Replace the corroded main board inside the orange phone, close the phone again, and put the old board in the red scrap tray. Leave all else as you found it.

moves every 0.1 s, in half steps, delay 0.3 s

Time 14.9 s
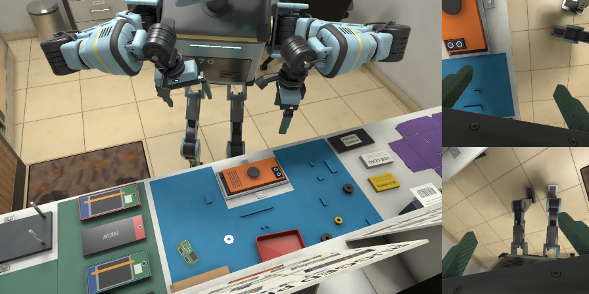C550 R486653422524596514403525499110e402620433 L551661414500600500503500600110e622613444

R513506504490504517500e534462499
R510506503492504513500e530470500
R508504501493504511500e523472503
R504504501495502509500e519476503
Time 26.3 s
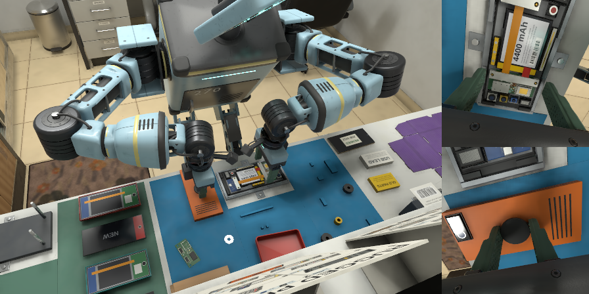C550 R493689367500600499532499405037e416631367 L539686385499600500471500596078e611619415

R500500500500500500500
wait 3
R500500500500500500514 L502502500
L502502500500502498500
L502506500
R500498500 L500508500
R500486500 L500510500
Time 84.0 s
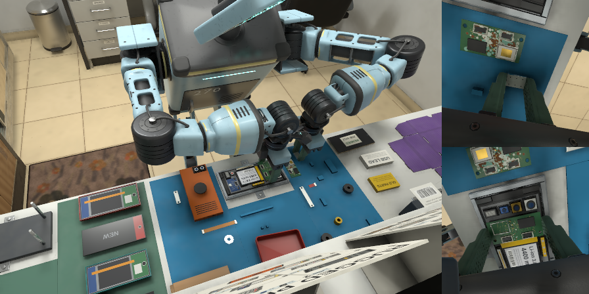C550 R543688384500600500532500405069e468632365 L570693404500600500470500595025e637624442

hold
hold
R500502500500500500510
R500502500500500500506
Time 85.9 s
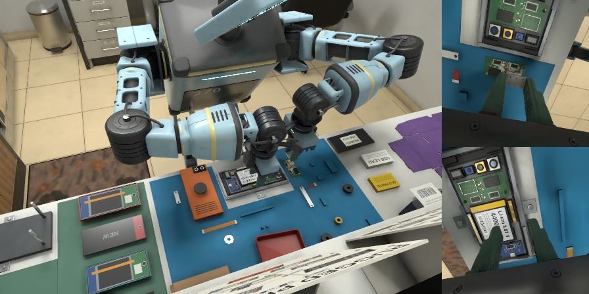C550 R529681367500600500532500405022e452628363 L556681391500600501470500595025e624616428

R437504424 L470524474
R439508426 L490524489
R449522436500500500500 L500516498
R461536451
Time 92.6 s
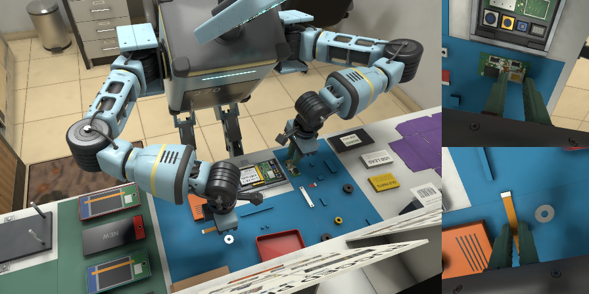C550 R507693340500600500532500405010e433636362 L563690396500600500471500596022e631622434

L500508500e498498498
hold
hold
hold
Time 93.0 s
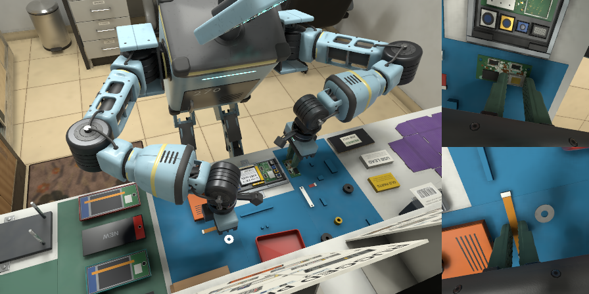C550 R507693340500600500532500405010e433636362 L563692396500600500471500596022e631623433

L500502500502500500493
hold
hold
hold
hold
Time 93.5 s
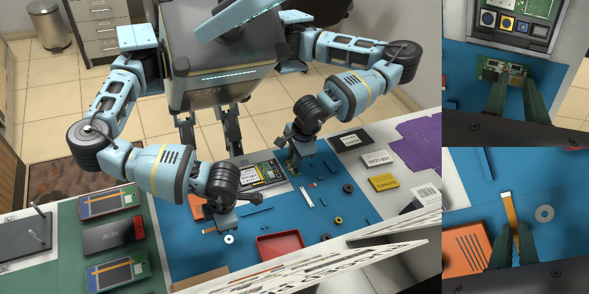C550 R507693340500600500532499405010e433636363 L563692396501600500471500596020e631622433

hold
L500486500
L496470499
L483454494
L464448489
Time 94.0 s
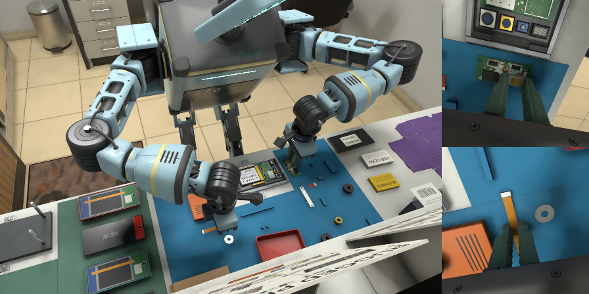C550 R507693340500600500532500405010e433636363 L563691396501600501471500596019e631622433

L441462480e456470460
L424484476e442480445
L424506476e440490446
L437518483
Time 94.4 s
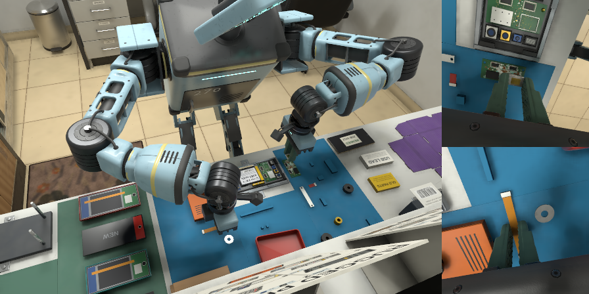C550 R507693340500600500532499405010e433636362 L556682394501600501471500596019e625616428

L464524489
L487524496
L500516500
L500506500
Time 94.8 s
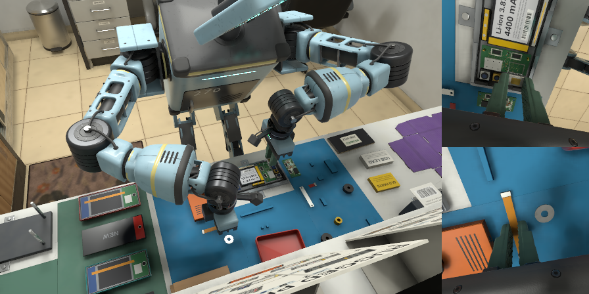C550 R507693340501600500532500405010e433636362 L543685390501600501471499596019e614616419

hold
hold
hold
hold
hold
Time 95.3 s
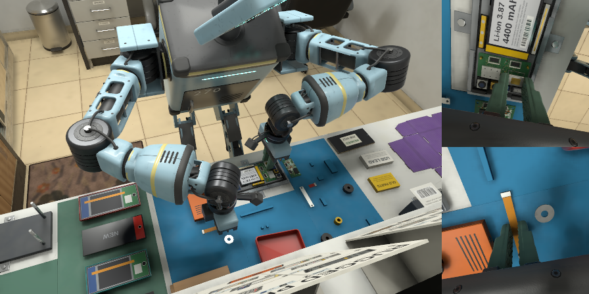C550 R507693340500600500532499405010e433636362 L543687390501600501471500596019e614617418

L500506500500498500500
L500512500
L500514500
L500510500
L500506500
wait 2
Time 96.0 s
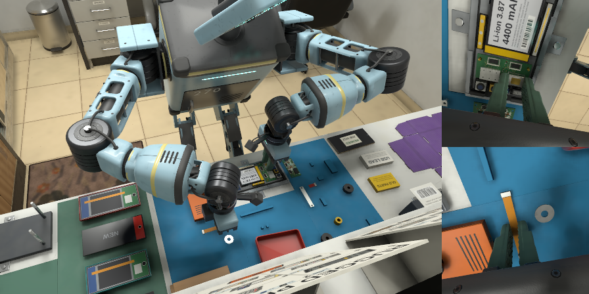C550 R507693340500600500532500405010e433636362 L543689390500600500470500596019e614619418

L500500500
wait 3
R500488500 L500500500500500500510
R503470504 L500500500500500500503
R512450516
R523444533 L501498496
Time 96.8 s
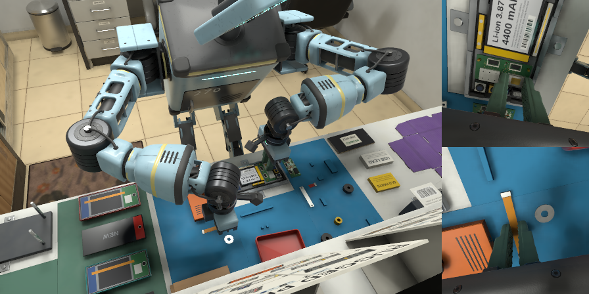C550 R507693340500600500532500405010e433636362 L543689390501600500471500596021e614619418

R536458554 L502486498
R544476569e532482498 L506474497499500504500
R551490578e540484498 L527468488495500509500e534494530
R551496580 L551468477494500515493e555500547
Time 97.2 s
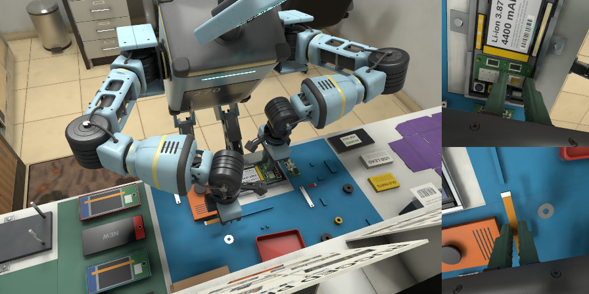C550 R510682345500600500532500405010e436631362 L543689390501600501471500596022e614618418

R553498579 L570476466493500521500e569514561
R551508578 L583494460493500525500e576536570
R546510568 L591500457492498527500e568542571
R536518556 L589506457491498525500
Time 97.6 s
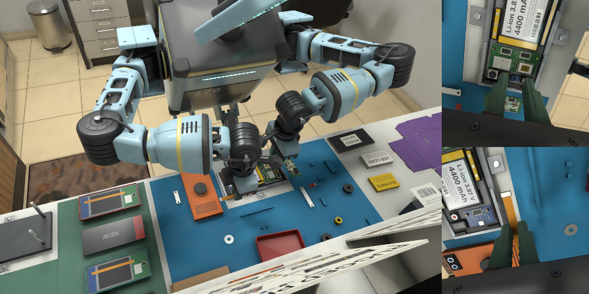C550 R521680362500600500532499405010e445629362 L550682386492600497471500596015e625619427

R521524533 L574520465491500521500
R508524513 L557532472494500515500
R500516502 L532534483497500508500
L511528492
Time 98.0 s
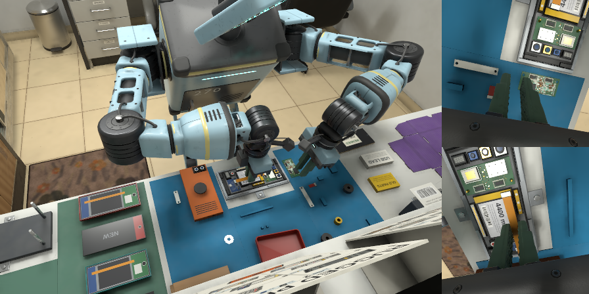C550 R530683376500600500532500405010e454630363 L569682378473596492470499595015e637628441

L502516500
hold
hold
hold
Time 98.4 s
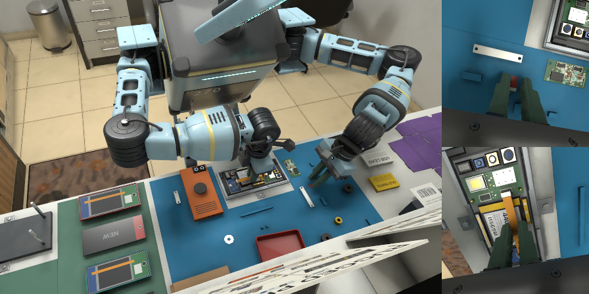C550 R530686376500600500532500405010e454631363 L575689375467594491471499596015e639633443

hold
R500506500
R500512500
R500514500
R502510500
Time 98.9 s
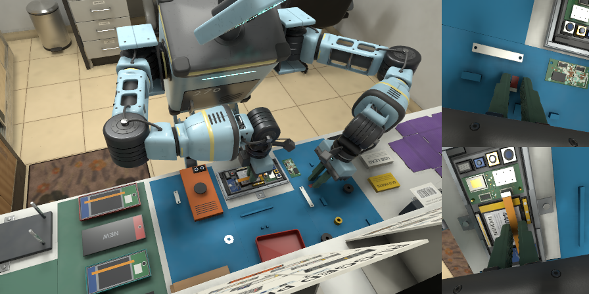C550 R530686376500600500532500405010e454631363 L575689375467594490470500596015e639633443

R500506500
hold
hold
R500502500500500502504
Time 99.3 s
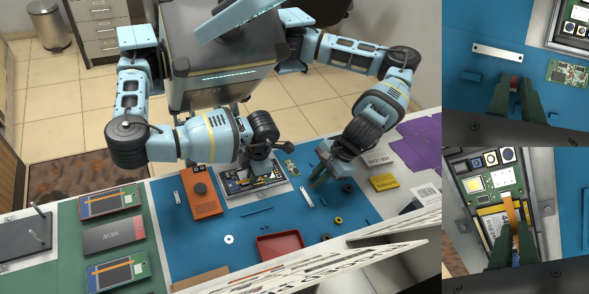C550 R530688376500600500532500405010e454632362 L575689375467594490470500596015e639633443

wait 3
R500498500
R500492500
R500488498
R500490498
